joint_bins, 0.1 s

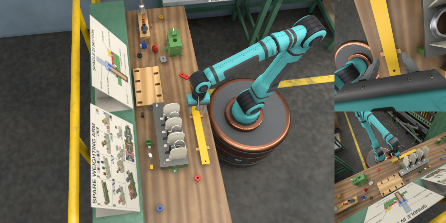R joints 10 -17 124 10 71 101, 475 -36 882, 7 16 -98, 91 -41 0, 62. Camera 975 458 2227, -24 -38 -89, -85 53 0

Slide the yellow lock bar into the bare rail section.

128 129 131 128 125 127 143
